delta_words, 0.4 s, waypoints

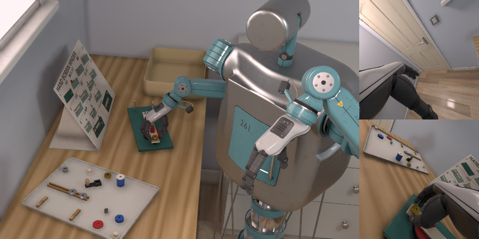R -38 1133 1597, 0 100 0, -95 0 -32, 31, tips 15 24 124, 24 70 125, 6 70 125. L 215 684 839, 0 100 0, 76 0 65, 96, tips 15 12 123, 21 -106 124, 4 -106 125. Base. Camera 1188, 3 55 83, 100 -5 0

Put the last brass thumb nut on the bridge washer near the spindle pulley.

R left 17 up 30 near 21 cw 2 open 1t500500500i500500500m500500500 L right 0
